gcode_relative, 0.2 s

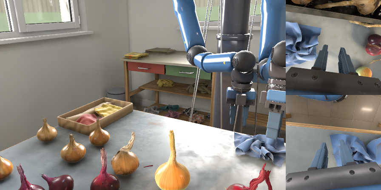R 378 195 61, 1 0 -100, -33 94 -1, 31. L 537 337 118, 23 0 -97, 97 0 23, 29. Base. Camera 1262 435 452, -75 -58 -31, -60 80 -3

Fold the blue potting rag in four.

T1 G91 G1 X-2.5 Y6.2 Z-3.3 A0.1 B0.5 C-1.4 S31.1
